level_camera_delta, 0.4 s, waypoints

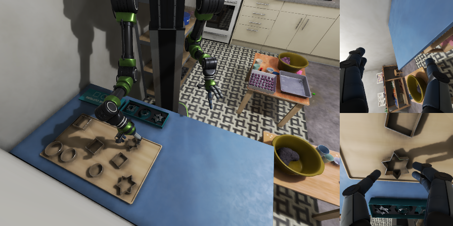R -199 749 426, 0 100 0, -97 0 25, 69, tips 0 -43 146, 12 42 147, -12 42 147. L 277 671 645, 17 32 -93, -6 95 31, 126, tips 0 75 145, 12 -74 147, -12 -74 147. Base. Camera 1612, 1 77 64, 100 -1 0

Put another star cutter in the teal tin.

R500503500499500500501t500500500i500500500m500500500 L500500500 B500500500
